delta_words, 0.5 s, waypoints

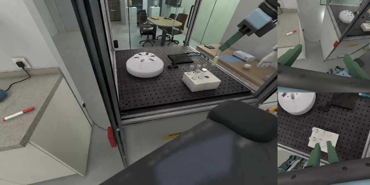R 323 148 417, -30 89 34, 75 0 66, 18. L -349 -27 -91, 12 63 76, 99 1 -16, 110. Base. Head -29 42. Camera 1431, 0 67 74, 100 0 0

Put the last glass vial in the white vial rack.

R down 45 near 1 tipaway 0 close 6 L right 0 B500500500
